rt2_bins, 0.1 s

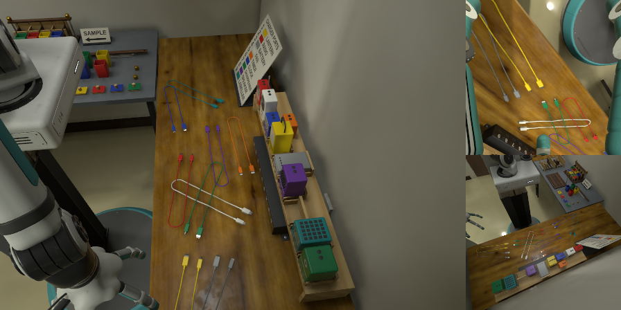R 261 -384 271, -1 2 -100, 3 100 2, 158, tips 0 -90 147, 85 -28 147, 53 73 147, -53 73 147, -85 -28 147. Base. Camera 471 -574 906, 8 62 -78, 99 -12 1

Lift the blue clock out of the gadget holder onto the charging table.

0 136 149 126 130 131 115 0 128 128 128 128 128 128 128 128 128 128 128 128 128 128 128 128 128 128
